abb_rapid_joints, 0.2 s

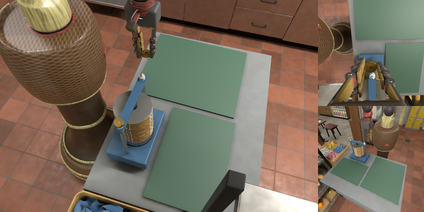R joints 36 -8 35 112 1 40 -102, 369 -240 342, 1 0 -100, 91 -42 1, 28. Torso joints 423. Base. Camera 329 -854 959, 7 54 -84, 99 -14 0
MoveAbsJ [35.8,-7.7,34.5,112.4,1.0,40.3,-101.9], vmax, fine, tool0;
g_MoveTo 27.6;
Set_torso [423.2];
Set_base [0.0,0.0,0.0];

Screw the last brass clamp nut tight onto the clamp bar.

MoveAbsJ [40.6,-7.3,32.9,110.8,0.1,43.6,-116.9], vmax, fine, tool0;
g_MoveTo 0.0;
Set_base [0.2,0.1,0.0];
